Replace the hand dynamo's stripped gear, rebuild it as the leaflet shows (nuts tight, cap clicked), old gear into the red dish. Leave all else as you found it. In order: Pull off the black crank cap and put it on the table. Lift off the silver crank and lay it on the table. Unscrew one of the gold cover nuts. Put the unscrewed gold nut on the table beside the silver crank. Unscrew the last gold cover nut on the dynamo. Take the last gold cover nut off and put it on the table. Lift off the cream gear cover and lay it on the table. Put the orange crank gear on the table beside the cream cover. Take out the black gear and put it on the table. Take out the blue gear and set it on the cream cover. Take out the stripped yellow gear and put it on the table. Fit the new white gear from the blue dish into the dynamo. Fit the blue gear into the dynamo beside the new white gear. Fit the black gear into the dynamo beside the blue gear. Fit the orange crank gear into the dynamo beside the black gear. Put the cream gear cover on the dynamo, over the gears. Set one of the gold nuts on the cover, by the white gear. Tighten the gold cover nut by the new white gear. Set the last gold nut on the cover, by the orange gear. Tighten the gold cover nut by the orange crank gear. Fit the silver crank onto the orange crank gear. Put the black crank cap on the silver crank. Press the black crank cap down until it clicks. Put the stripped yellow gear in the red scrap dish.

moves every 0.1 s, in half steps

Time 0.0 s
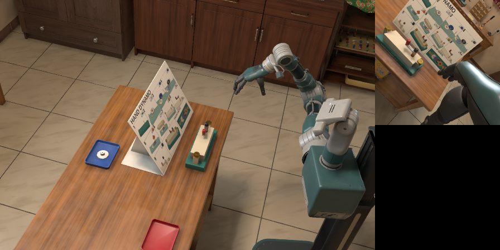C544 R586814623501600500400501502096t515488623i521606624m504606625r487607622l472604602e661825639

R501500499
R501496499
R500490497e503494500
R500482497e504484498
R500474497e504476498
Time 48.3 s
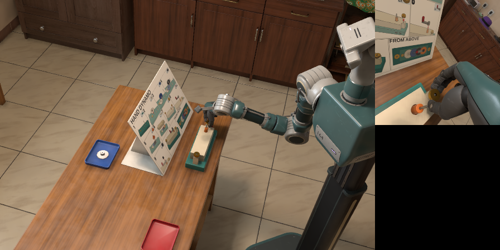C544 R545849610500600500476500597020t516528624i524563626m507563626r490540566l478539559e632821576

R501500499500442500500t500509498i499495498m500497498r500500498l501500498e553474555
R503498500500410500500t500511497i499494498m499495498r500500497
R503498500500396500500l501500497
R503498500500392500500t500510497i499494498m500495498r500500497e567410616
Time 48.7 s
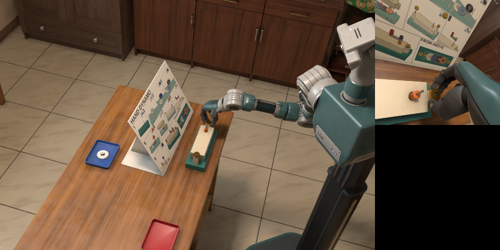C544 R545849610500600500423500563018t516530624i524563625m506562625r490540563l479540557e645812590

R501498499500392500500r500500497l500500498
R501498499500396500500l500500498
R500498500500404500500t499509498r500500497l500500498
R500498500500410500500
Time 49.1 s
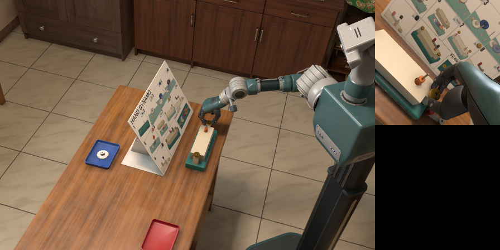C544 R545849611501600501400501496018t516530624i524563625m506563625r490540560l479540554e650789615

R500498500500416500500r500501497l500501498e449386584
R500498500500422500500e447426552
R499498501500430500500e460486517
R499496499500454500500t498509497r499501499l500501498
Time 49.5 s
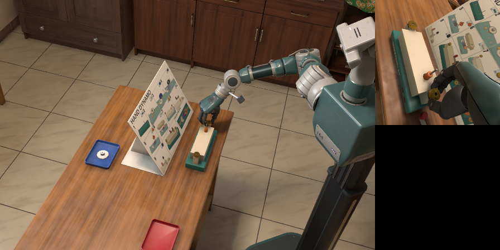C544 R545849611500600501416501446018t517530624i524563625m506562625r490541557l479541553e641773627

R499496499499480501500
hold
Rr500502499
Rt499507498i499495499m500497499r500501499
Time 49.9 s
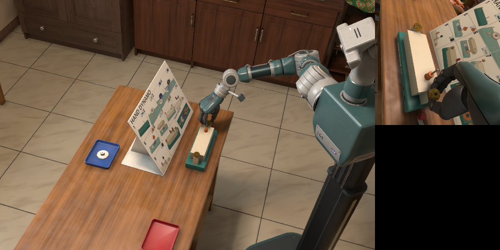C544 R545849611500600500418500443018t516530624i524563625m506562625r490542556l478541551e640775627

R500498500t500502500i500498500m500499500r500499500e501512493
R501498499500508500500t500499500i500501500m500501500r500499501e512526484
R501498499500540500500t500499500i500501500m500501500e537558460
R503498497500572500500t500498500i500502500m500502500e555594426
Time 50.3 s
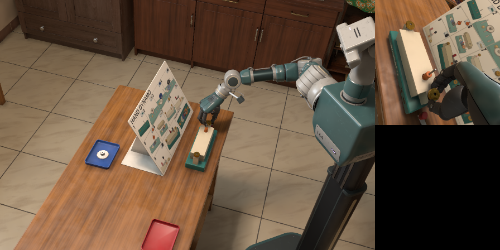C544 R545849611500600500409500459021t516528624i524565626m507564625r490541557l478541551e644780623

R504500496500592500500m500502500e552606406
R503500497500600500500
R501500499501604501500e508606385
R500500497501606501500i499500499m500500499e484602382
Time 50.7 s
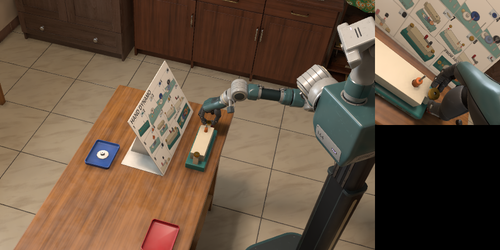C544 R546849611500600500402500520024t516527624i525566626m507566625r490541557l478541551e651802601

R500500497500608500500
R500500497500608500500e438570405
R498500496500608500500e427548432
R499500499501608499500e415532459
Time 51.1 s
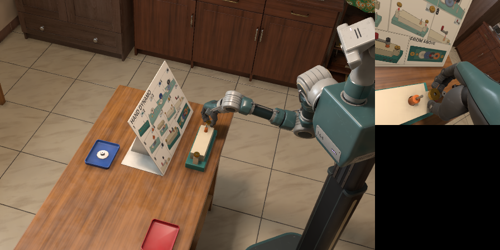C544 R546849610499600499453500588024t516527624i524566625m507566624r490541557l478541551e641818581

R500500497501582499500m500501501r500500501l500499501
R501498499501540499500i500501501r500498503l500499503
Rt499500500
Rt499499500i500501500r500499505l501499506
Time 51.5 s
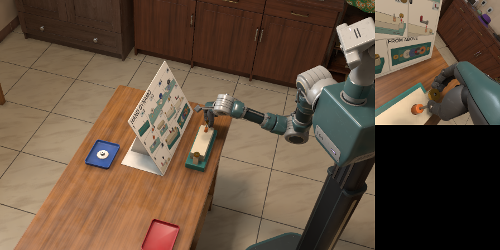C544 R546849610500600500479500598025t516527624i524567626m507567625r490539560l478540554e632821576

Rr500500504
hold
R500500497t500503500i500497500m500497500r500501504l500499503
R500500497500498500500t500504500i500496500m500495500
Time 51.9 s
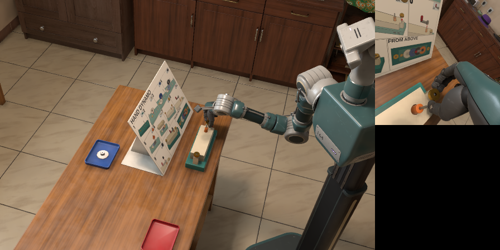C544 R545849610500600500478500598023t515528624i524566625m507565625r490540565l479539559e631821576

R499500499500496500500i500496500m500495500l500500501
Rt500501500i500496500m500499500e503496511
R501498499500488500500t500503499i500499500m500499499r500500499
R501500499500452500500t501508498i500498499m500497498r500500497l501500498
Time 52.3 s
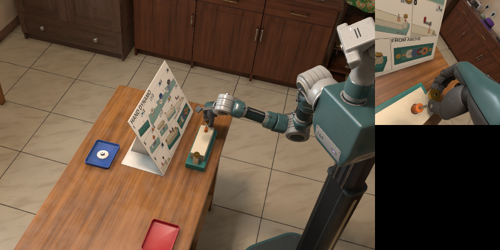C544 R545849610500600500474500597020t515528624i524563626m507564625r490540566l478539559e633820578

R503500500500414500500t501511497i499497499m499495498l501500497
R503498500501396501500r500500497e585430603
R503498500501392501500t499511497i499496499m500495498r500500497l501500497
R500498500500392500500r500500497
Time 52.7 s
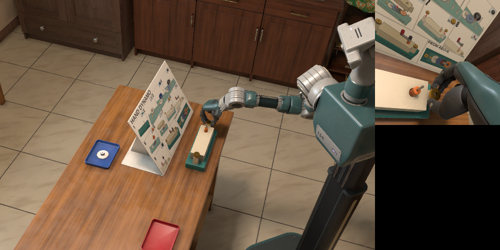C544 R546849610500600500414500551018t517531624i523564625m506563625r490540562l479539556e648807597

R500498500500394500500r500500497l500500498
R500498500500402500500t498509498r500500497l500500498
R500498500500408500500
R499498499500416500500t497509498r500501497l500501498e448378588
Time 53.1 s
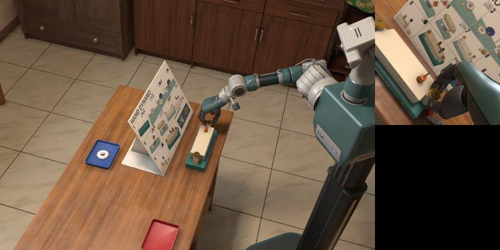C544 R546849611501600500400501491018t517531624i523564625m506563625r490540559l479539554e648781621

R499498499500422500500e447422554
R499498501501428501500e462490514
R497498500500448503500r499501499l500501499e479524494
R499498499499474501500
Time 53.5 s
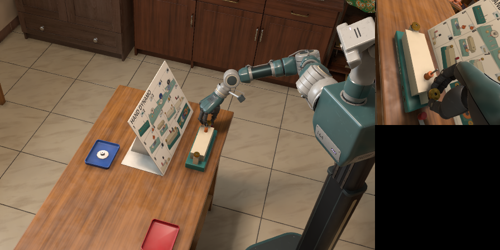C544 R545849611499600500417500444018t516530624i524564625m506562625r490541557l478541552e641774627

hold
Rm500496499r500501499l500501499
Rt499508498m500497499
Rt499503499i500498499m500498499e498510496
R499498499500504500500t500499500i500501500m500500499r500499501l500499501e504518490
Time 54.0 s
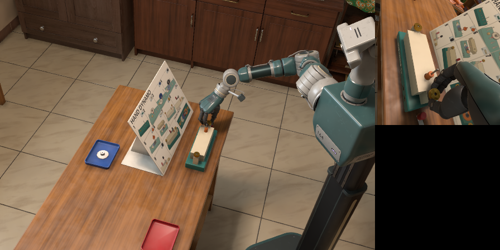C544 R545849611500600500418500443018t516530624i524564625m506563625r490542556l478542551e640775626

R500498497500530500500t500499500m500501500e527546471
R503498497500564500500t500499500i500502500m500502500e550588434
R504500496500588500500t500499500i500502500m500503500e555606412
R503500494499598501500
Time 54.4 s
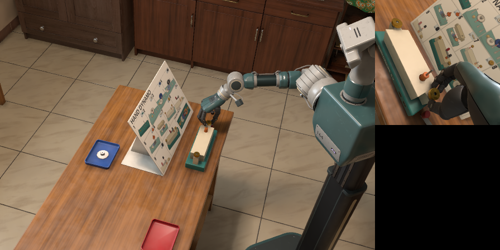C544 R545849611500600500405500470022t515528624i524566625m506564625r490541557l478541552e649790615

R500498497500602503500e515604389
R500500497500606500500t500499500r500500502l501500501
R500500497500608500500t500499500m500501501l501499504e464594383
R498500496500608500500r500499505l501499503e444576396
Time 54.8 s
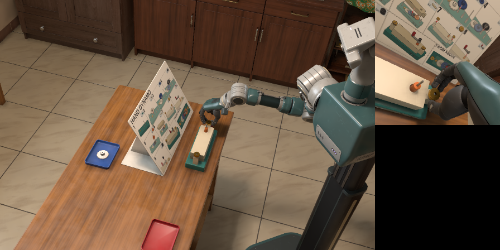C544 R546849610499600499414500551024t515527624i524567625m506566625r490541558l478540553e649811591

R500500497501608499500l501498503e430556422
R500502497500608497500l501498503e419536452
R500500497501592499500r500500502e422524469
R500498497501552499500r500500502l500500502
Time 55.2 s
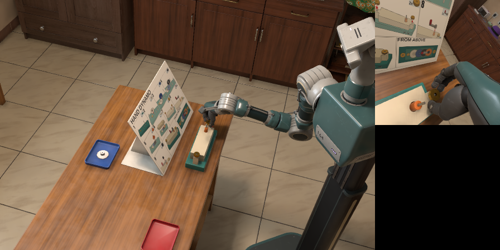C544 R545849610499600499464500593025t515527624i524567625m506567625r490540562l479538557e634820578

Rr500500502
Rr500500502
R503500500500500500500r500500502l500501501
hold
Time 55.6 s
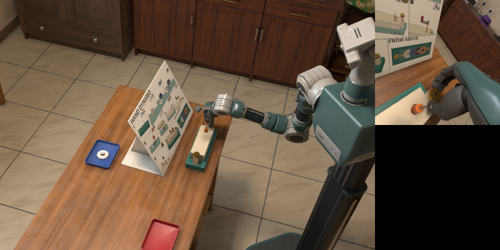C544 R545849610500600500478500598025t515527624i524567625m506567625r490540565l479539559e632820577

hold
R500498497500498500500t500504500i500496500m500495500
R499498499t500505500i500495500
R500500500500496500500i500495500m500495500
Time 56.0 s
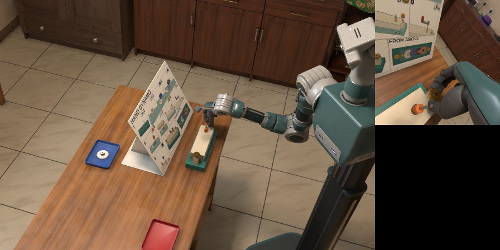C544 R545849610500600500477500597020t515529625i524564626m506564626r490540566l478539559e632820577

R501500499500490500500t500502499i500500499m500499499
R501500499500454500500t501507498i499499499m500498498r500500499
R503500500501418499500t501511497i499497499m500496498r500500497l501500497e574456576
R504498501503398500500t500511497i499495499m500494498
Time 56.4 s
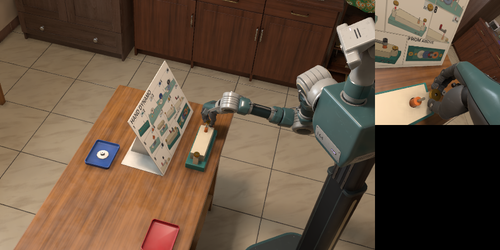C544 R545849610501600500449500586019t517530624i523563625m506564625r490540565l479539558e640816585

R503498500500392500500r500500497
R500498500499390501500r500500497l501500498
R500498500499392501500t498510497l500500498
R500498500501402501500r500500497l500500498
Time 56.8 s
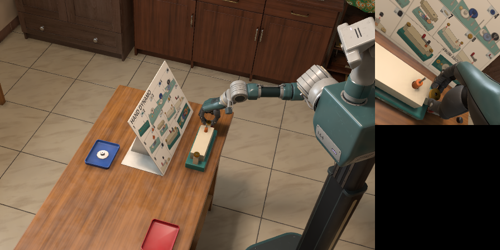C544 R545849610500600500403500526018t517530624i523563625m507563625r490540561l479539555e651796608

R500498500501410501500r500500497l500500498
R499498499500416500500
R499498501500422500500r500501498l500501498e442408563
R499498501501426499500e457482520
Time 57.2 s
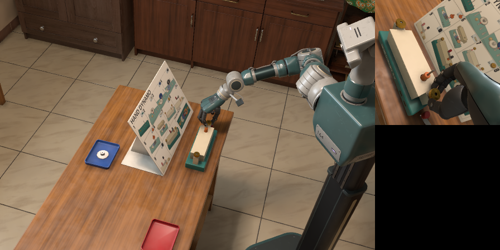C544 R545849611500600500409500460018t517531624i524564625m507563625r490540558l479540552e643772627

R497496500500444500500e476526494
R499498499499472501500t497509497i499494498r499501499l500501499
R499498499
R500498497500498500500
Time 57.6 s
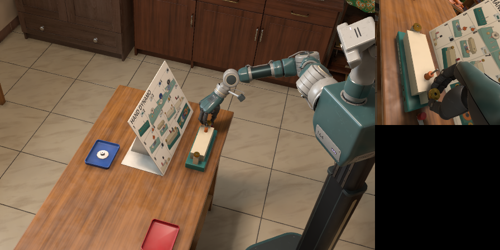C544 R545849611499600500418499443018t516530624i524564625m507562625r490541557l478541551e641775626

R499498499r500501499l500501499
hold
Rt499510498i500496499
Rt499505499i500498499m500498499
R499498499500502500500t500499500i499500500m500501500r500499501l500499501e503512494
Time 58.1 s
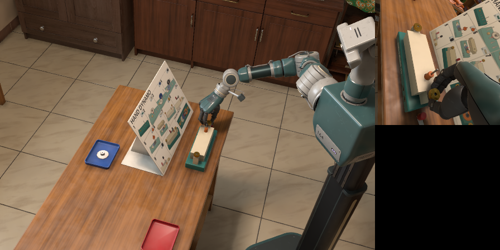C544 R545849611500600500418500443019t515530624i524564625m507563625r490542556l478542551e640775626

R500498497500526500500i499501500e526542472
R501498499500564500500t500498500i500502500m500502500e553588434
R503498497500590500500e556606410
R504500496500600500500
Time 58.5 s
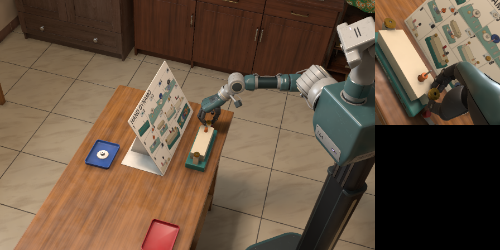C544 R545849611500600500401500486023t515528624i524566625m507565625r490541557l478541552e649790615

R501500496501602501500e515604389
R500502497500606500500m500502500r500500501l501500501
R498500496500608500500e466594381
R500500494500608500500t500499500r500500502l501498502e445576395
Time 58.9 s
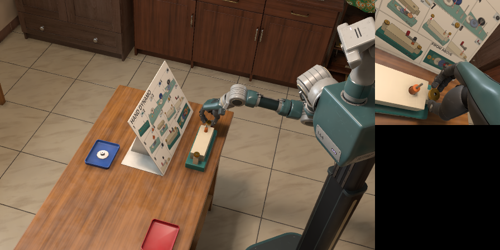C544 R546849611500600499414500550024t515528624i524566625m507566625r490541558l478541552e648811591

R500500497500608500500i500501500r500501504l501498503e430556422
R500500497500608500500r500501504e420538454
R500500497501592499500r500500504e422524469
R500498497501552499500l500500502
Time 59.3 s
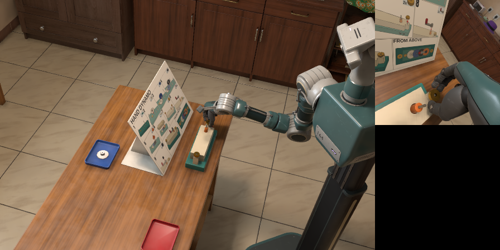C544 R545849610499600499475500597025t515527624i524567625m507567625r490541563l479539555e634820578

R501500496501518499500r500500502
R504500498r500500502l500500502
Rl500500502
hold
Rm500499500r500499501l500500502
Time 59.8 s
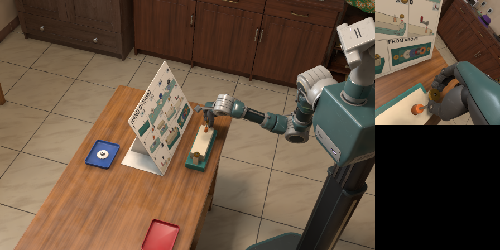C544 R545849610499600500478500598025t515527624i524567625m507567625r490541565l478539558e632821577

R501500499500498500500t500504500i500496500m500495500r500499501
hold
R501498499500496500500m500495500
R501498499500494500500t500499500i500496500m499500500
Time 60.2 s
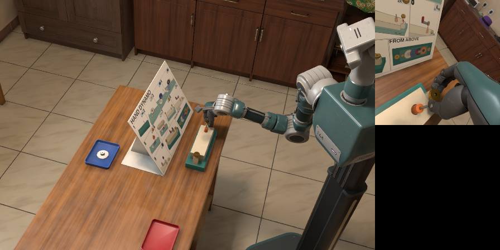C544 R545849610499600500476500597020t515529624i524564625m507564626r490540566l478539560e632820577

R501500499501464499500t500504499i499499500m499498499
R501500499501424499500t500508498i499498499m499496498r500500498l501501498e568460571
R503498500501398499500t501512497i499497499m500494498r500500497
R504498501500392500500m500494498l501501497
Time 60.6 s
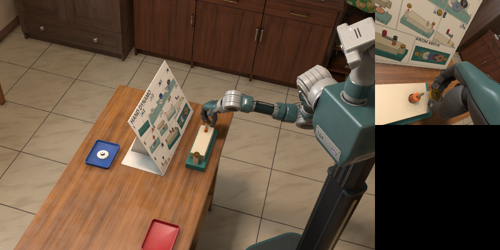C544 R545849610501600501429500570018t517530624i523564625m506562625r490540564l479540558e643813589

R503498500500392500500t499510497i499495499r500500497
R500498500500392500500r500500497l500500498
R500498500500398500500r500500497l500500498
R500496500499408501500t497509498r500500497l500500498
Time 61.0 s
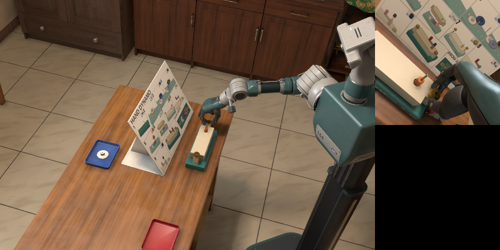C544 R546849611500600501400500504017t517531624i523564625m506563625r490540560l479540555e651791613

R499498499499414501500
R500498500500420500500r500501497l500501498e443398570
R499498501503426500500e454466529
R499498501501440501500e474518498
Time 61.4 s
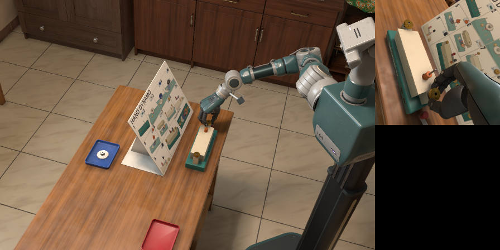C544 R545849611500600501413500451018t516530624i523564625m506562625r490541557l479541553e642772628

R499496499499466501500r499501499l500501498
hold
Rt497508498i500495499
Rt497506498i500496499m500496499r500501499
